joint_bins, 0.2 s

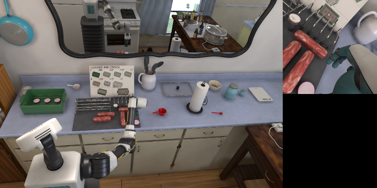R joints 44 27 73 29 -83 -11, 611 -429 152, 0 0 -100, 100 6 0, 63, tips 15 8 124, 24 86 126, 6 86 125, -10 40 66, -22 39 60. Torso joints 446. Base. Camera -465 -269 1312, 74 -13 -66, -11 -99 7

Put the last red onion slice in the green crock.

125 130 130 130 129 128 182 128 126 128 127 131 128 128 131 128 128 128 128 128 128 128 128 128 128 128
